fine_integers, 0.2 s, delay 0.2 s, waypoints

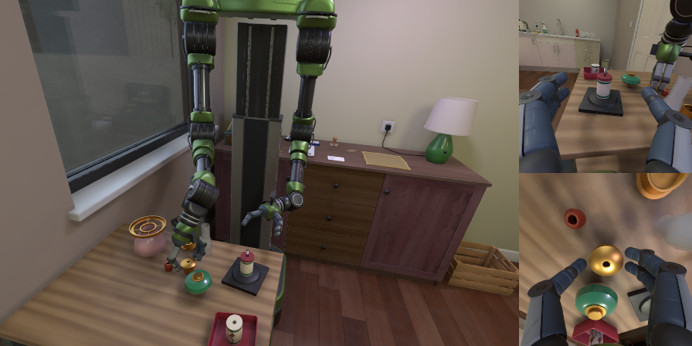R 571 -108 808, -1 0 -100, -85 53 0, 55, tips 0 -36 146, 12 35 147, -12 35 146. L 426 107 876, 98 -18 0, -18 -98 0, 105, tips 0 62 146, 12 -61 147, -12 -61 147. Base. Camera 1175 179 1420, -91 -11 -41, -14 99 6
57076,-10756,80752,15207,-27415,5,5470,0,-3635,14555,1152,3547,14653,-1151,3543,14641,42634,10726,87559,21260,-1947,21227,10529,0,6173,14566,1151,-6070,14701,-1151,-6063,14678,0,0,0

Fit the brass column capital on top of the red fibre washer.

57105,-10746,80540,15314,-27364,-54,3993,0,-2989,14556,1151,2579,14661,-1151,3046,14641,42626,10703,87570,21293,-1959,21210,10539,0,6145,14546,1152,-6075,14681,-1152,-6069,14659,31,-50,-5
